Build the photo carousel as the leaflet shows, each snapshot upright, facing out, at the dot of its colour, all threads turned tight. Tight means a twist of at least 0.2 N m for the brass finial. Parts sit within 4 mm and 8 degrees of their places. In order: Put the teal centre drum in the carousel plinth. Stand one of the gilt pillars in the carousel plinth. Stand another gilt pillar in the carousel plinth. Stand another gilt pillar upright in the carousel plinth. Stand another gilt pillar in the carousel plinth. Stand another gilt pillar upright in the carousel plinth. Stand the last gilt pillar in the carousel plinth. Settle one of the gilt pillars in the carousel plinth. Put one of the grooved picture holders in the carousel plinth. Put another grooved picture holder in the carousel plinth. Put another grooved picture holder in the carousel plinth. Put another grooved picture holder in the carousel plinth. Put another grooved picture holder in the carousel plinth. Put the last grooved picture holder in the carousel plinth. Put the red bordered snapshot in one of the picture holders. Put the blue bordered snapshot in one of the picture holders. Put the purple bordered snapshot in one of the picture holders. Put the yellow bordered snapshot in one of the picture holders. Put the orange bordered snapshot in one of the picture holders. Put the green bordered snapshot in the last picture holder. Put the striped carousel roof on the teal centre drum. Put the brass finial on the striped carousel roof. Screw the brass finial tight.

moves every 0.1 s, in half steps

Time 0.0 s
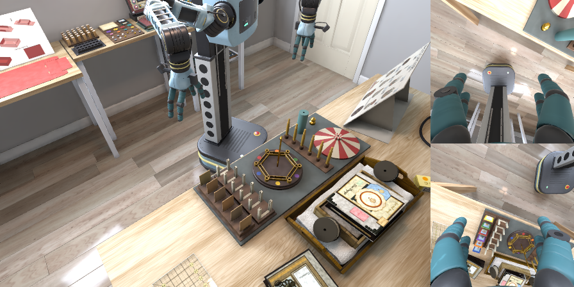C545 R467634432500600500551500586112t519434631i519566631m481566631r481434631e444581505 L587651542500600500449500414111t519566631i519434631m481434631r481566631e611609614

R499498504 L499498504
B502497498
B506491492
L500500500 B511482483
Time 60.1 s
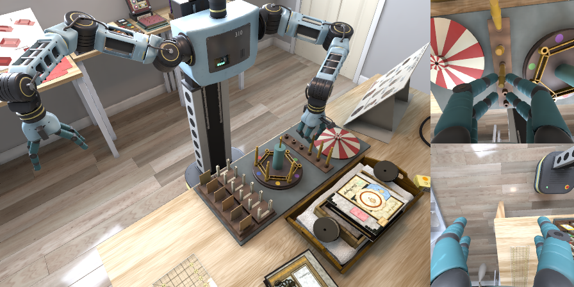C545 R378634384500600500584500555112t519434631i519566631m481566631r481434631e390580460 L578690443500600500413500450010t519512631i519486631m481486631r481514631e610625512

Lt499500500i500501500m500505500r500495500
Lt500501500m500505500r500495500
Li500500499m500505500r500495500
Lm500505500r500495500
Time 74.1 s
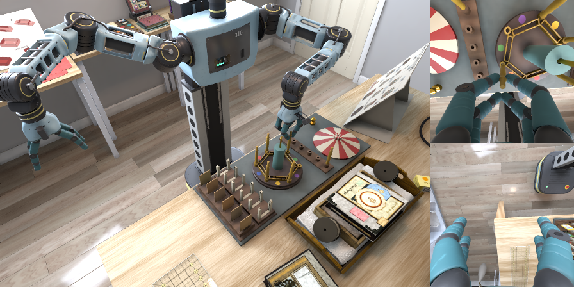C545 R378634384500600500584500555112t519434631i519566631m481566631r481434631e390580460 L555683443500600500413500450007t519512631i519489631m481493631r481505631e604624502

L501504504
L499506504
L500506502
L500508502
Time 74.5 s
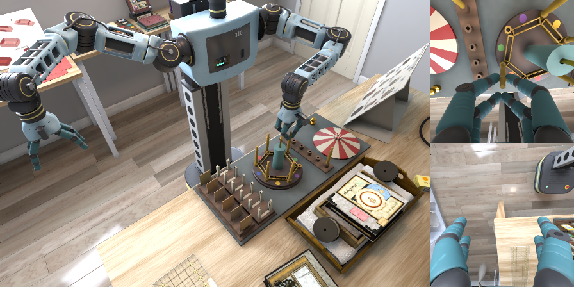C545 R378634384500600500584500555112t519434631i519566631m481566631r481434631e390580460 L555684443500600500413500450007t519512631i519489631m481493631r481505631e604624502

hold
hold
L501500502
hold
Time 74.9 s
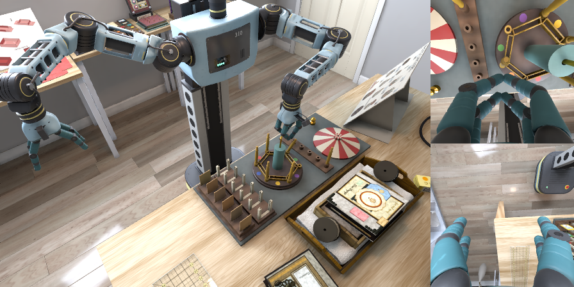C545 R378634384500600500584500555112t519434631i519566631m481566631r481434631e390580460 L555685443500600500413500450000t519508629i519495629m481493631r481505631e604625502

hold
L501490502t500499502i500501502m500503500r500499500
L501482502
L501482502t500498501
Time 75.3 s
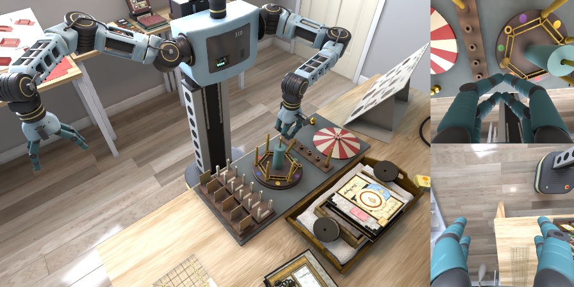C545 R378634384500600500584500555112t519434631i519566631m481566631r481434631e390580460 L556683443500600500413500450000t519509631i519494631m481493632r481506631e605624502

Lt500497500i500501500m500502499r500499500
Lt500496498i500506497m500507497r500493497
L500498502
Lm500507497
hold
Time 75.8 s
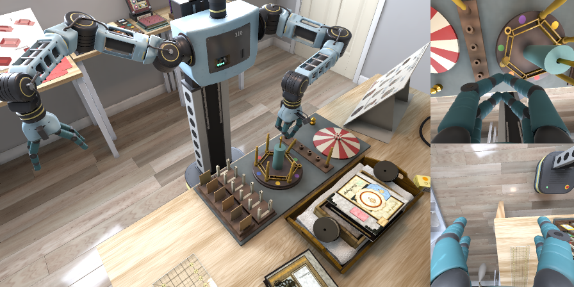C545 R378634384500600500584500555112t519434631i519566631m481566631r481434631e390580460 L556682443500600500413500450000t519508631i519495631m481493631r481506631e605624502

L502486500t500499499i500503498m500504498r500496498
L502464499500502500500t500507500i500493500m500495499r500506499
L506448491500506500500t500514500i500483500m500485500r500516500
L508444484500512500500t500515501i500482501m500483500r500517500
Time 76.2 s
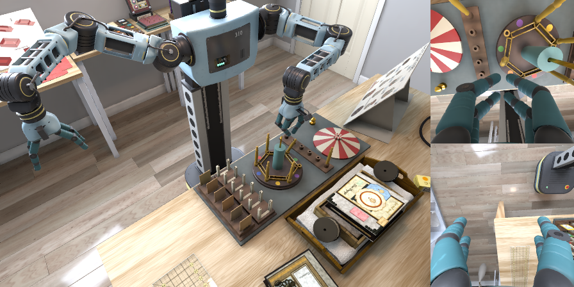C545 R378634384500600500584500555112t519434631i519566631m481566631r481434631e390580460 L556676442500600500413500452014t519516631i519486631m481486631r481514631e605622501

L512462476500514500500t500511500i500486500r500514500
L513490474500514500500t500505500
L511508480500512500500
hold
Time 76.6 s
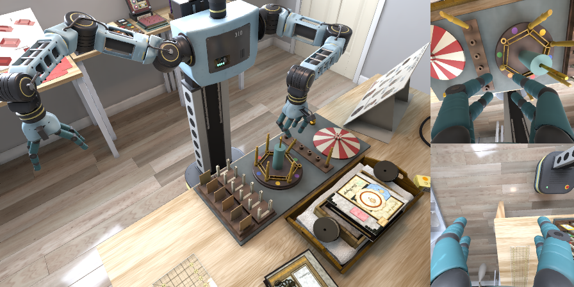C545 R378635384500600500584500555112t519434631i519566631m481566631r481434631e390580460 L558674437500600500409500459031t519524631i519476631m481476631r481524631e604620499

hold
hold
hold
hold
hold
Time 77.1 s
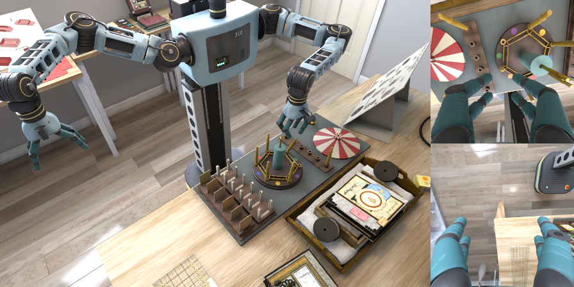C545 R378634384500600500584500555112t519434631i519566631m481566631r481434631e390580460 L558675437500600500409500459031t519524631i519476631m481476631r481524631e603620499

L502514500
L502528500
L501540502
L500542502
